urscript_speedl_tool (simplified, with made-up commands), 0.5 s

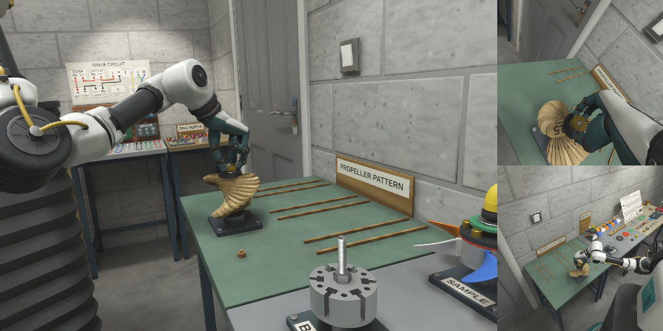R -60 171 760, -1 100 0, 72 1 70, 23, tips 10 27 123, 26 64 125, 3 66 125, -10 41 57, -22 41 52. Base. Camera 322, -2 22 97, 100 7 0

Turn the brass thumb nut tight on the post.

speedl(in_tool([0.001, 0.001, 0.000, 0.00, 0.00, 0.18]), a=5)
rq_move(233)
set_thumb([0.003, 0.000, -0.001])
set_index([-0.001, -0.002, -0.001])
set_middle([0.000, 0.000, 0.000])
set_ring([0.001, 0.002, -0.001])
set_little([-0.001, 0.003, -0.002])
set_base([0.000, 0.000, 0.000])
